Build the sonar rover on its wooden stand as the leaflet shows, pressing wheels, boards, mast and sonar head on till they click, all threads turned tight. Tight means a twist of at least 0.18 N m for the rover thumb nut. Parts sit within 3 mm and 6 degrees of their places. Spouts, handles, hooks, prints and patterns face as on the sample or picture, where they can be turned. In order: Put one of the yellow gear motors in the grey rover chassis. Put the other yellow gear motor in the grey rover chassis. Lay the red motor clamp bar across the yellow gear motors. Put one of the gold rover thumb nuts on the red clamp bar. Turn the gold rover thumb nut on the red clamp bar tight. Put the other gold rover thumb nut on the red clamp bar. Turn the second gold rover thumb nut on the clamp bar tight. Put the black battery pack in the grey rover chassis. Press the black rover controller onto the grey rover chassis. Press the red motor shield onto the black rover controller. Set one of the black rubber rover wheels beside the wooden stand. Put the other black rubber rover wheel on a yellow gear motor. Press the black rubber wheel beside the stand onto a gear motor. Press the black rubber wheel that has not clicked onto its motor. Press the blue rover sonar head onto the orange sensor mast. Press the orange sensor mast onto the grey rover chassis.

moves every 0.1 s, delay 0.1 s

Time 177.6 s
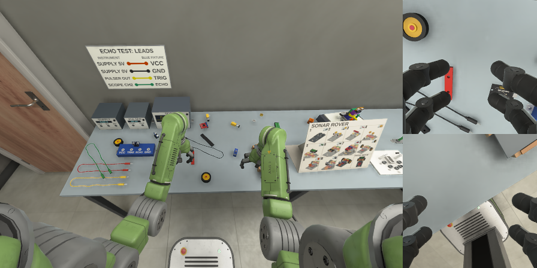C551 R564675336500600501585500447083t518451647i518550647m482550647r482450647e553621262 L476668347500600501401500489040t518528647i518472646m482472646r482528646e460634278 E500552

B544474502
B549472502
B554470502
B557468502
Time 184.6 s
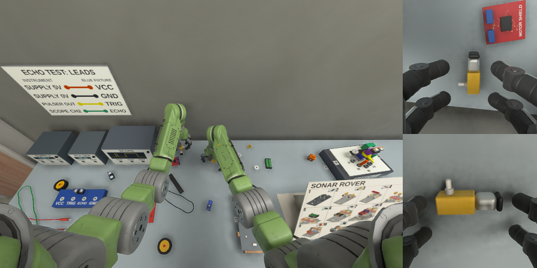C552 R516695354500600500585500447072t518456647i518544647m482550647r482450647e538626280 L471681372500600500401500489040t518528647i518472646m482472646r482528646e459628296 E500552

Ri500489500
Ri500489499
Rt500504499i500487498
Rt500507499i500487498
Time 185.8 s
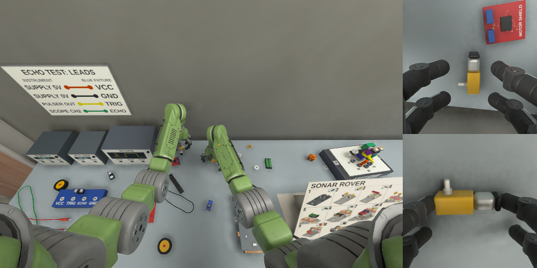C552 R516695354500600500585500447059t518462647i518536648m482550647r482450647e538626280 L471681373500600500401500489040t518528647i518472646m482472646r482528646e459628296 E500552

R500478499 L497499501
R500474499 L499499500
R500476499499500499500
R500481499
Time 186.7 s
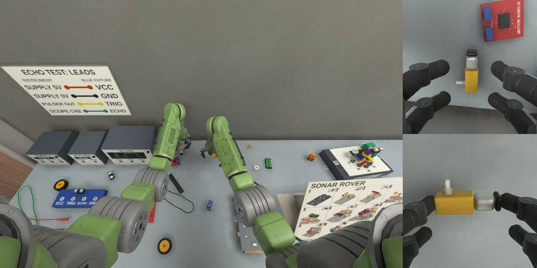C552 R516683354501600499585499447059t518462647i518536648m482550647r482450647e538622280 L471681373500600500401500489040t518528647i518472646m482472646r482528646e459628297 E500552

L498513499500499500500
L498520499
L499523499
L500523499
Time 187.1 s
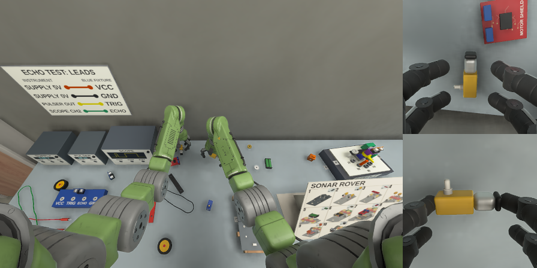C552 R516683354501600499585499447059t518462647i518536648m482550647r482450647e538622280 L470686373500600500401500489040t518528647i518472646m482472646r482528646e459628297 E500552

L500520499
L500514499
L500510498
hold
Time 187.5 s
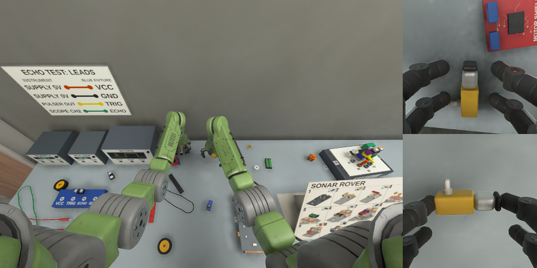C552 R516683354501600499585499447059t518462647i518536648m482550647r482450647e538622280 L470695373500600500401500488040t518528647i518472646m482472646r482528646e459628297 E500552

L500501498
hold
hold
Lt500494500i500505500m500505500r500495500
hold
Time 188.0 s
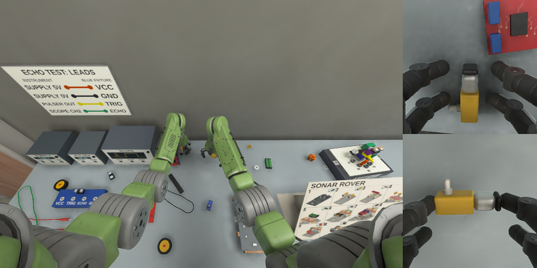C552 R516683354501600499585499447059t518462647i518536648m482550647r482450647e538622280 L470696373500600500401500489039t518528647i518472646m482472646r482528646e459629297 E500552

Lt500494500
Lt500494500i500505500m500505500r500495500
Lt500494500i500505500m500505500r500495500
Lt500494500
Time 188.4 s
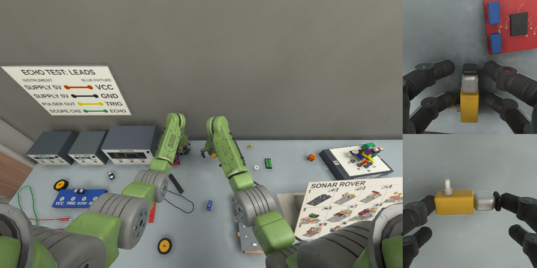C552 R516683354501600499585499447059t518462647i518536648m482550647r482450647e538622280 L470696373500600500401500489023t518518647i518479646m482479646r482521646e459629297 E500552

Lt500494500i500505500m500505500r500495500
Lt500494500i500505500m500505500r500495500
Lt500494500i500505500
Lt500499500i500499500m500505500r500495500
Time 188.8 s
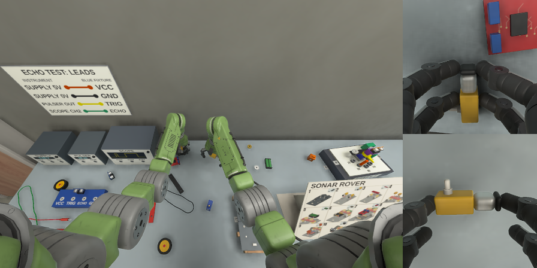C552 R516683354501600499585499447059t518462647i518536648m482550647r482450647e538622280 L470696373500600500401500489013t518512647i518483647m482483647r482516647e459629297 E500552

Lt500495498i500507498m500506498r500494498
L500500499t500489495i500517494m500515494r500485494
Lt500483492i500525489m500523489r500477489
Lt500483491i500525488m500524488r500477488
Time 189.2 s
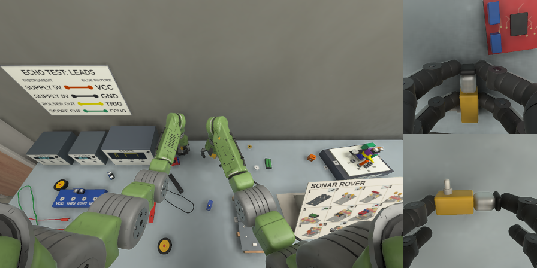C552 R516683354501600499585499447059t518462647i518536648m482550647r482450647e538622280 L470696373500600500401500489011t518511647i518484647m482485646r482515646e459629297 E500552

Lt500483491r500477489
hold
hold
R501493498500507500500 L500491499
R502486498500515500500 L500483499
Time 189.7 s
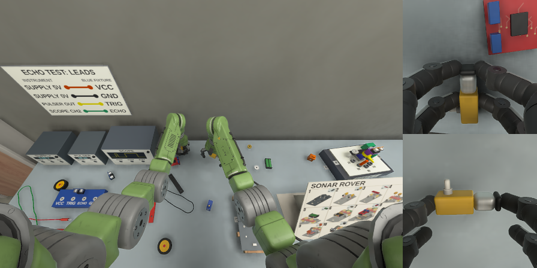C552 R516683354501600499585499447059t518462647i518536648m482550647r482450647e538622280 L470696373500600500401500489010t518511646i518484646m482485646r482514646e459629297 E500552

R502481497500525500500 L500473499
R503479497500532500500 L500466499
R503478497501537500500 L500457499
R502479497500537500500 L500455499
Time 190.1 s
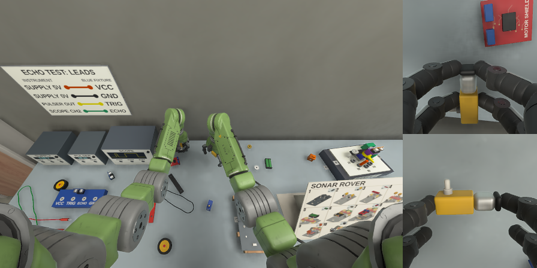C552 R517675353500600500559500419059t518462647i518536648m482550647r482450647e539621279 L470685373500600500401500489010t518511646i518484646m482485646r482514646e459628297 E500552

R502480497500536500500 L501461499
R502480497500534500500 L500472499
R502482497500527500500 L500485499
R502485498500519500500 L500494499
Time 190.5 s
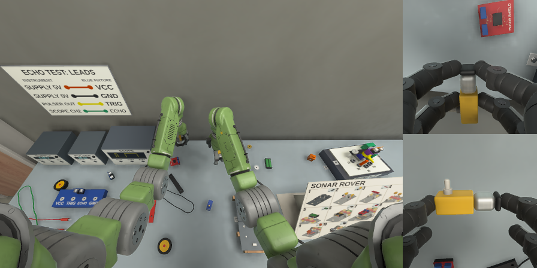C552 R518667353500600500512500401059t518462647i518536648m482550647r482450647e539620280 L470671373500600500401500489010t518510646i518484646m482485646r482514646e459625298 E500552

R501491498499510500500
hold
R500499499 L500499499
hold
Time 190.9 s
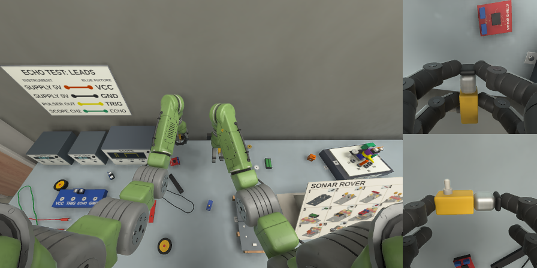C552 R518664352500600499500499400059t518462647i518536648m482550647r482450647e539619280 L470670373500600500401500489010t518510646i518484646m482485646r482514646e459625299 E500552

hold
B495497500
B485491500
B473483500
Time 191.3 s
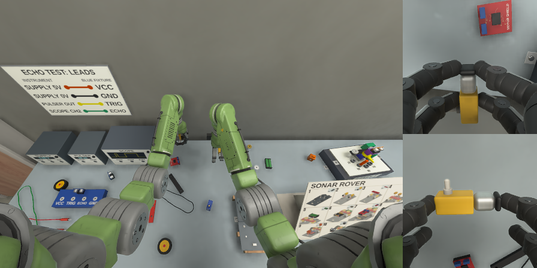C552 R519664352500600499500499400059t518462647i518536648m482550647r482450647e540619278 L470671373500600500401500489010t518510646i518484646m482485646r482514646e460625296 E500552

B463477500
B454472500
B448468500
B444466500
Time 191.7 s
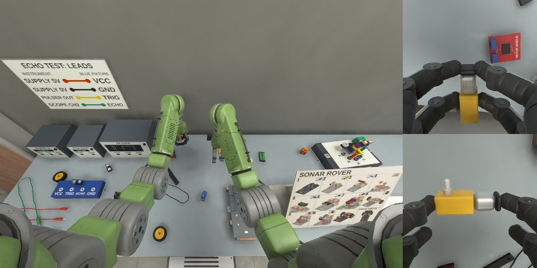C552 R519664351500600499500499400059t518462647i518536648m482550647r482450647e541619276 L470670372500600500401500489010t518510646i518484646m482485646r482514646e461625294 E500552

B443465500
B443466500
B446467500
B452470500
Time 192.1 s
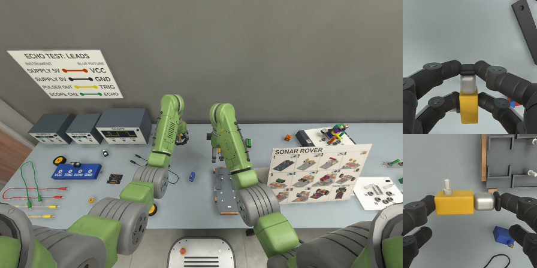C552 R518664352500600499500499400059t518462647i518536648m482550647r482450647e540619278 L470670373500600500401500488010t518510646i518484646m482485646r482514646e460625296 E500552

R500499499501500500500 B459475500
B468481500
B478487500
B490493500
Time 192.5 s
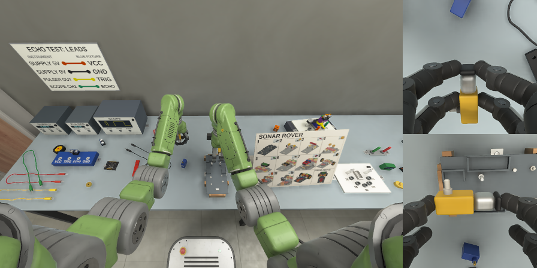C552 R518664354499600500500500400059t518462647i518536648m482550647r482450647e538619281 L469670375499600500401500489010t518510646i518484646m482485646r482514646e458625300 E500552

hold
hold
hold
hold
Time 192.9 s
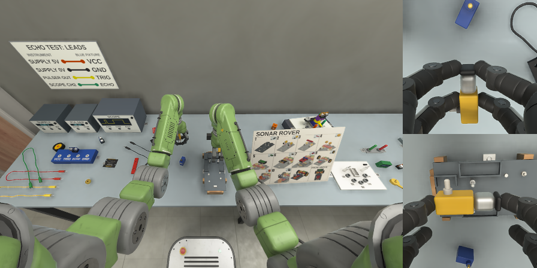C552 R519664353500600500500500400059t518462647i518536648m482550647r482450647e539619280 L470671373500600500401500489010t518510646i518484646m482485646r482514646e459625298 E500552

hold
hold
hold
hold
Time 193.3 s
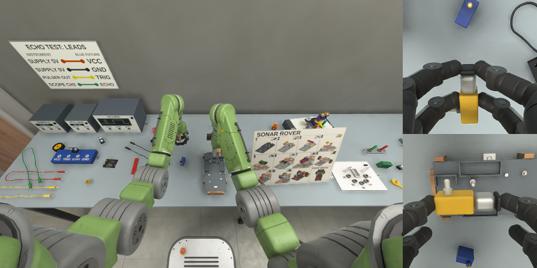C552 R518664352500600500500500400059t518462647i518536648m482550647r482450647e539619280 L470670373500600500401500488010t518510646i518484646m482485646r482514646e459625299 E500552

hold
R503504496499500499500
R508509490
R511517486498500499500
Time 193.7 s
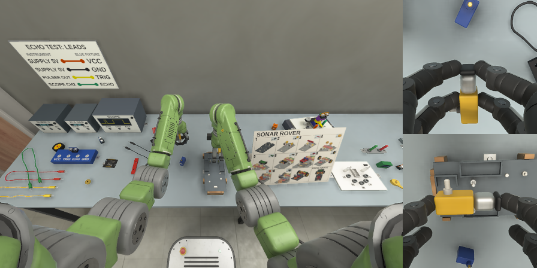C552 R519665351500600499500499400059t518462647i518536648m482550647r482450647e540620278 L470670373500600500401500489010t518510646i518484646m482485646r482514646e459625298 E500552

R512524486498500499500
R508526491
R504526495
R500523499
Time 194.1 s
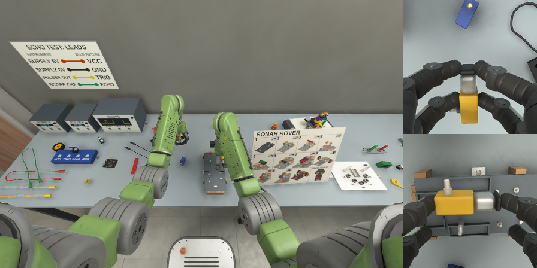C552 R523675348501600497500497400059t518462647i518536648m482550647r482450647e541625275 L470670373500600500401500489010t518510646i518484646m482485646r482514646e459625299 E500552

R500521499
R500515499
R500510498500500500500
R500505498
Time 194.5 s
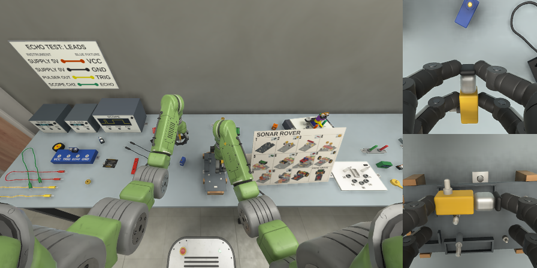C552 R523683347502600497500497400059t518462647i518536648m482550647r482450647e541628274 L470670373500600500401500489010t518510646i518484646m482485646r482514646e459625299 E500552

Lt500484492i500525487r500479490
hold
hold
R500500499
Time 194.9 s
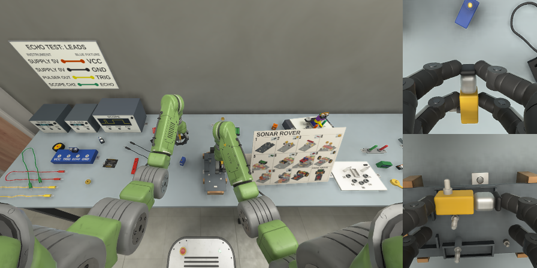C552 R523684347501600497500497400059t518462647i518536648m482550647r482450647e541628274 L470670373500600500401500489010t518511646i518485646m482485646r482514646e459625299 E500552

R500502499499499500500
R500503499
R500503500
R499502500
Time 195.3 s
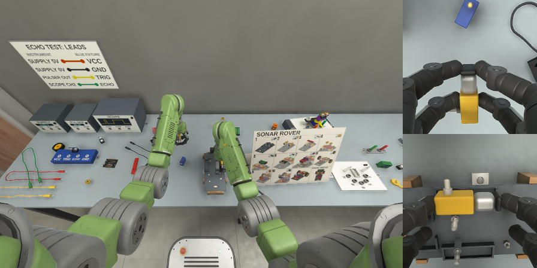C552 R523685347501600496501496400059t518462647i518536648m482550647r482450647e541628275 L470670373500600500401500489010t518511646i518485646m482485646r482514646e459625299 E500552

R499501501
R498500501501500501500
R498500501
R499500500501500501500
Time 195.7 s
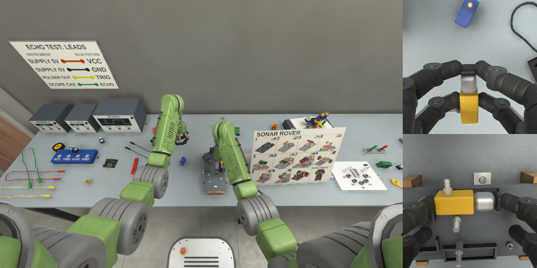C552 R523685348501600496501496400059t518462647i518537648m482550647r482450647e541628275 L470670373500600500401500489010t518511646i518485646m482485646r482514646e459625299 E500552

R500501498502500501500
R501502497503500501500
R502502497502500502500
R502502498
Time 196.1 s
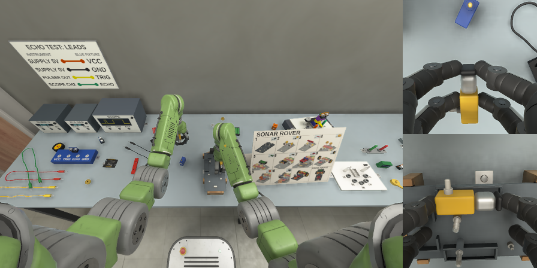C552 R523686348500600499501499400059t518462647i518537648m482550647r482450647e542630273 L470670373500600500401500489010t518511646i518485646m482485646r482514646e459625299 E500552

R501502499
hold
hold
Rt500499500i500488498
Ri500496500
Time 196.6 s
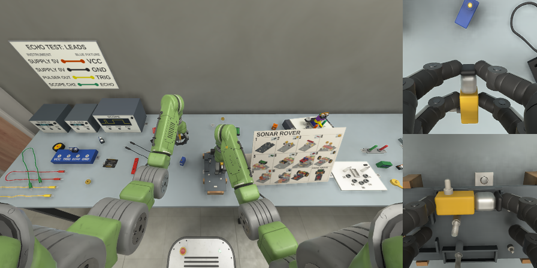C552 R523687348498600499501499400059t518462647i518537648m482550647r482450647e542630273 L470670373500600500401500489010t518511646i518485646m482485646r482514646e459625299 E500552

Ri500501500
Rt500501500i500503500m500502500r500498500
Rt500501500i500503500m500503500r500497500
R500500499501500500500t500499500i500502500
Ri500502500m500499500r500501500
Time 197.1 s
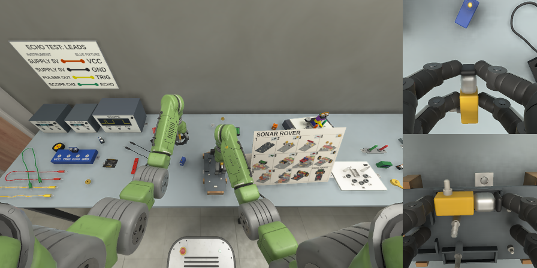C552 R523687348498600499501499400063t518460647i518539648m482552647r482448647e542630273 L470670373500600500401500489010t518511646i518485646m482485646r482514646e459625299 E500552

Ri500501500m500498500r500502500
Rm500496500r500504500
R500498499t500497500i500504500m500499500r500501500 L501498497
R500492499t500491500i500511500m500502500r500498500 L504496489503502504500
R501484500i500510499m500502500r500498500 L508491480507506509500
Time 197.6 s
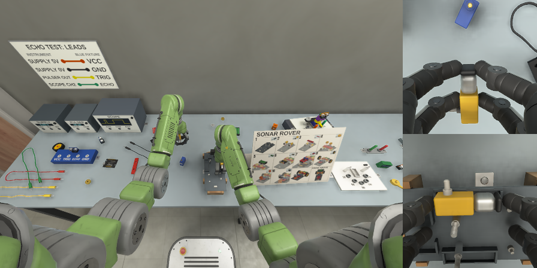C552 R523687347498600500501500400069t518457647i518542648m482549647r482451647e542630273 L470670373500600500401500489010t518511646i518485646m482485646r482514646e459626297 E500552

R503475503502498499500i500506499m500500499r500500499 L509483470515512517500
R505468507505497497500 L506474466522518526500
R508460512509495494500m500499500r500501500 L497466475526522531500
R509454517512493492500 L489461492527523533500
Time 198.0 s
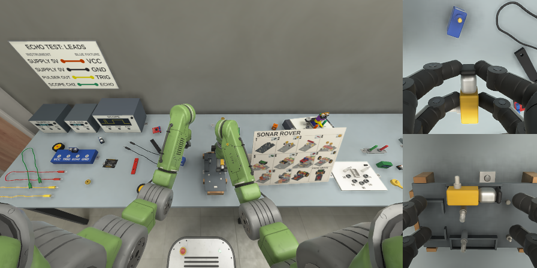C552 R524676350501600504504504400084t518450647i518550647m482550646r482450646e542626273 L472662362475593526404473505010t518511646i518485646m482485646r482514646e464636277 E500552

R509451522515490490500 L484458509528524533500
R508450525517489489500 L483456521528524533500
R508450527520488487500 L485455529528525532500
R508451527521487485500 L488455532527525531500
